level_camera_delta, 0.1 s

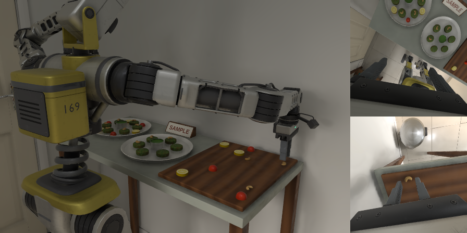R 386 408 954, 0 100 0, -59 0 -81, 35. L -339 131 1090, 6 99 14, 92 0 -39, 110. Base. Camera 462, 0 27 96, 100 0 0

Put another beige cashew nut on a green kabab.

R499508501 L500500500
